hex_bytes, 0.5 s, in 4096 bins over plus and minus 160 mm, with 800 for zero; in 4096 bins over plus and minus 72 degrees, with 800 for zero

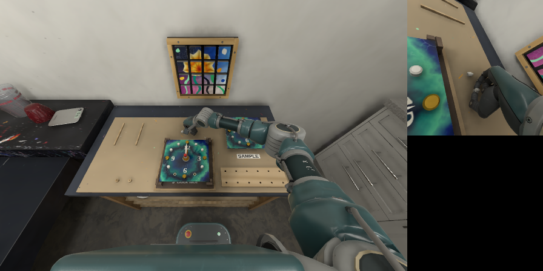R -79 643 487, -1 100 0, -71 -1 71, 1, tips 17 34 106, 18 57 108, 7 43 65, -10 41 58, -21 41 52. Base. Head 0 54. Camera 1455, 0 81 59, 100 0 0

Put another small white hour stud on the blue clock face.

7FE7FC66F800800800FFF80080080080A7F37FB80080D7ED7F480A7FB800800800800800800800800
